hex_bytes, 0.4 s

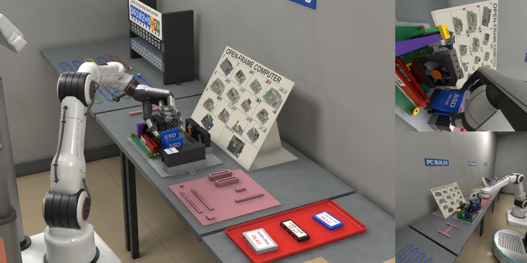R -108 959 2068, 36 73 -58, 88 -8 46, 41, tips 23 24 176, 21 108 178, 9 64 89, -15 60 80, -31 60 72. Base. Camera 1888, 0 42 91, 100 0 0

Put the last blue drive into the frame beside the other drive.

8297FD82E86180279ECEE800800800800800800800800800800800800800800800800800800
